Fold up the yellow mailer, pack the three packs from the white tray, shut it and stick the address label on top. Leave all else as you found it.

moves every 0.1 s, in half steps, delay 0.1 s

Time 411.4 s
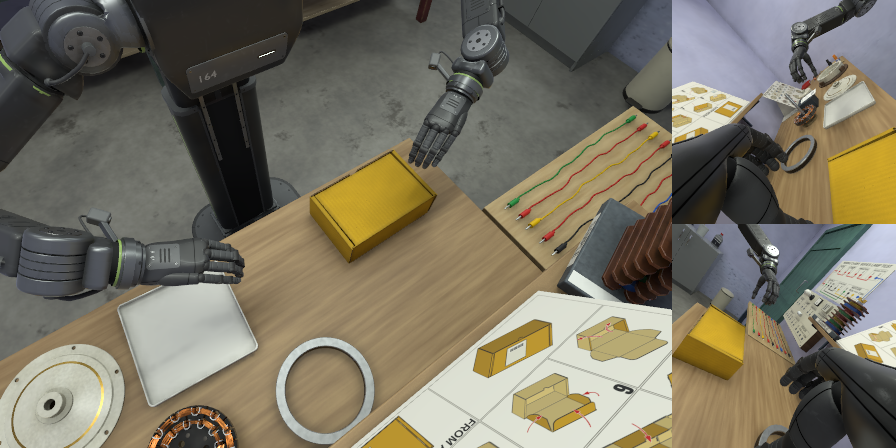C561 R463640304534594508591465521062t513502604i518576605m503576605r490577603l477578591e364625326 L551641365480593469550537578060t512497604i518424605m503425606r490424602l477423591e570594468

hold
hold
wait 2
R493500496499504498500t500501500i500499500r500501500l500499500
R462504467497520490500t500507500i500494500m500494500r500495500l500494501
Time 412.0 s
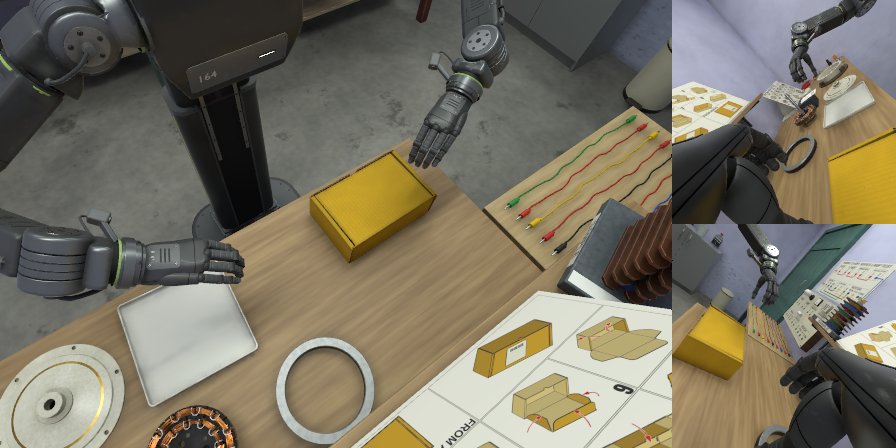C561 R463640304534594508591465521062t513502604i518576605m503576605r490577603l477578591e364625326 L551641365479593470550537578060t512497604i518424605m503425606r490424602l477423591e570594468

R423510434493540481500t500513500i500488500m500488500r500489500l500490501e449518577
R393514408489554474500t500513500i500488500m500488500l500493501
R377518395488562472500t500504500i500498500m500499500l500495500
R372520391488566472500t501515498i500493499m500497499r500494499l500495500
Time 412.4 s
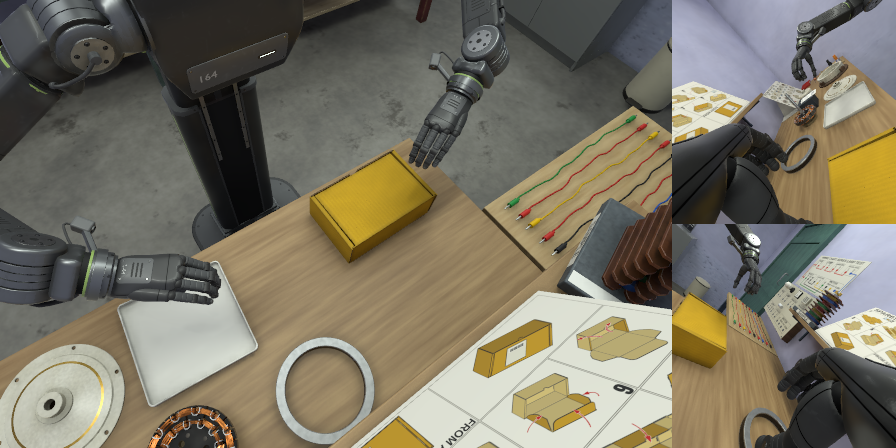C561 R455641295542591500590458507042t513512604i518566605m503567606r490569603l477569592e358628335 L551641365479593469550537578060t512497604i518424605m503425606r490424602l477423591e570594468

R371522389488568472500t500502500i500497500m500497500
R372522391488568472500t500508499i500494499m500495499e511560582
R374522390488568472500t501518495i499488498m500491499e520554565
R374520390488568472500t499497500i500501500m500499500e528550548
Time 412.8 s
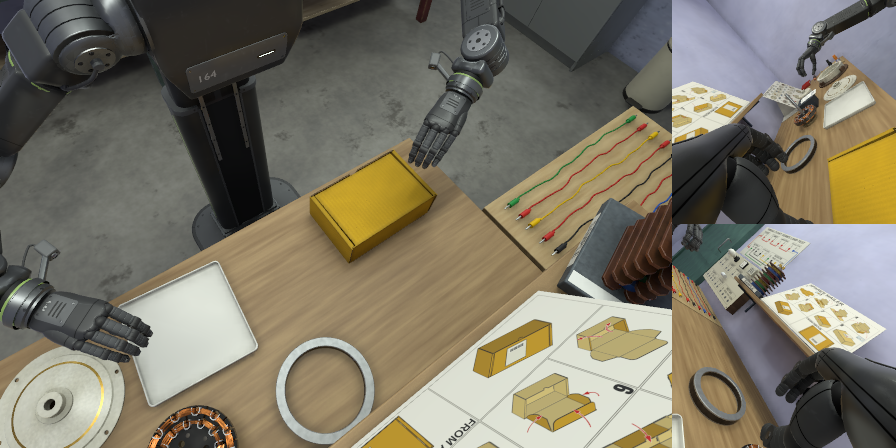C561 R435644277553582477579443479031t513520604i518561605m503563605r490563602l477565592e358639352 L551641365479593469550537578060t512497604i518424605m503425606r490424602l477423591e571594468

R376522392488568472500e538550533
R380524392488568472500t499487503e545550519
R388530398486564473500e554550506
R410548415487552475500
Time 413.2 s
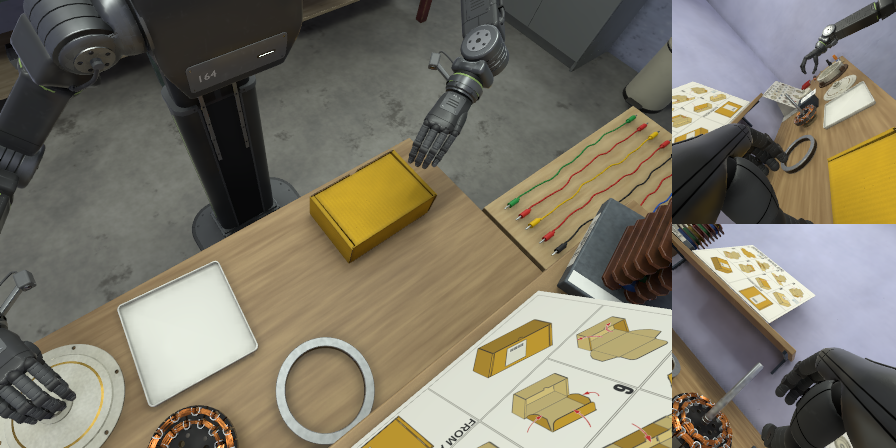C561 R415647258552571453557430457031t512519604i518562605m503562605r490563602l477565592e363647358 L551641365479593469550537578060t512497604i518424605m503425606r490424602l477423591e571594468

R436570435488540480500
R467596457487524485500
R490610474489512489500
R503586487
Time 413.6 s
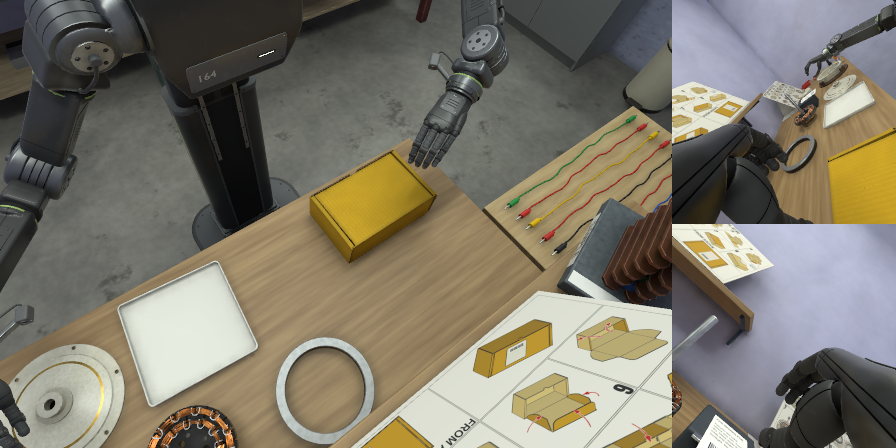C561 R403656246547561436537421451034t512517605i518562605m503562605r490563602l477565592e375656357 L551641365480593470550537578060t512497604i518424605m503425606r490424602l477423591e571594468

hold
R504518499
hold
hold
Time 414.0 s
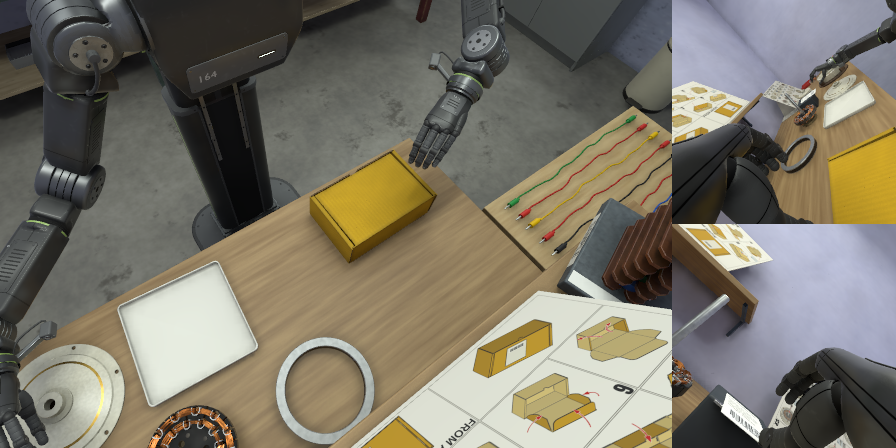C561 R403667244547557433533418453034t512517605i518562605m503562605r490563602l477565592e384660355 L551641365480593470550537578060t512497604i518424605m503425606r490424602l477423591e571594468

hold
R506522492498500499500
R514540482495500495500
R524546468495500495500
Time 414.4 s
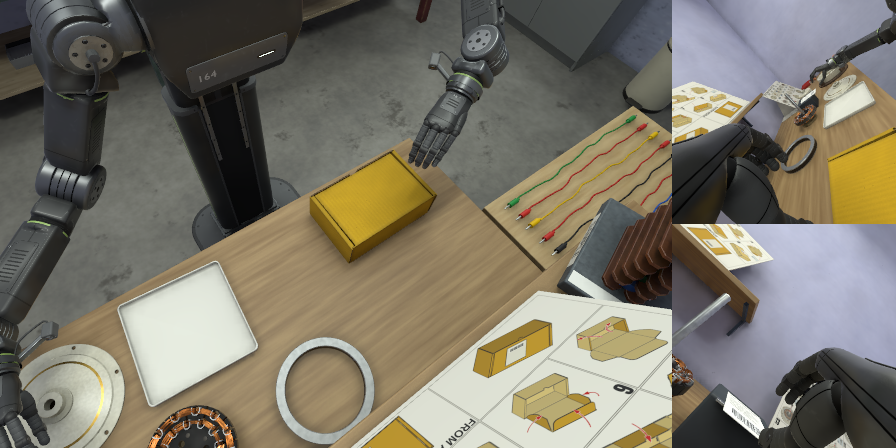C561 R403668243547557433533418453034t512517605i518562605m503562605r490563602l477565592e384660355 L551641365480593469550537578060t512497604i518424605m503425606r490424602l477423591e571594468

R530540460495500497500
R530526460
R526516466
R517506479
